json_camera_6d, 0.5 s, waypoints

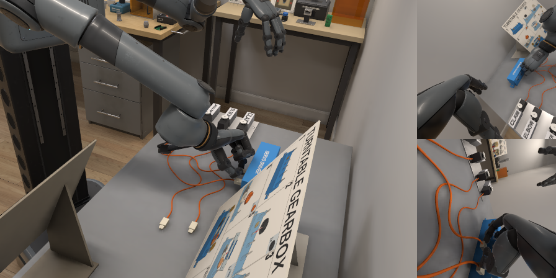R 83 74 871, 54 80 25, 50 -55 67, 1, tips 16 33 108, 25 56 110, 6 45 63, -14 43 56. L 123 -252 984, -8 83 55, -71 -43 56, 96, tips 17 13 122, 29 -106 123, 6 -107 125, -18 -107 121. Base. Camera 564, 8 -83 -55
{"right": {"position": [0.083, 0.074, 0.871], "rotation": [-0.681, 0.237, 0.693, 0.497, -0.545, 0.675], "gripper": 0.001, "thumb": [0.016, 0.033, 0.108], "index": [0.025, 0.056, 0.110], "middle": [0.006, 0.045, 0.063], "ring": [-0.014, 0.043, 0.056]}, "left": {"position": [0.123, -0.252, 0.984], "rotation": [-0.703, 0.343, -0.623, -0.707, -0.435, 0.558], "gripper": 0.096, "thumb": [0.017, 0.013, 0.122], "index": [0.029, -0.106, 0.123], "middle": [0.006, -0.107, 0.125], "ring": [-0.018, -0.107, 0.121]}, "base": [0.000, 0.000, 0.000]}

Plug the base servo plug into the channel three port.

{"right": {"position": [0.088, 0.077, 0.869], "rotation": [-0.681, 0.237, 0.693, 0.498, -0.545, 0.675], "gripper": 0.000, "thumb": [0.021, 0.053, 0.097], "index": [0.024, 0.038, 0.097], "middle": [0.006, 0.045, 0.063], "ring": [-0.014, 0.043, 0.057]}, "left": {"position": [0.123, -0.252, 0.984], "rotation": [-0.703, 0.344, -0.623, -0.707, -0.430, 0.561], "gripper": 0.096, "thumb": [0.017, 0.013, 0.122], "index": [0.029, -0.106, 0.123], "middle": [0.006, -0.107, 0.125], "ring": [-0.018, -0.107, 0.121]}, "base": [0.001, 0.000, 0.000]}
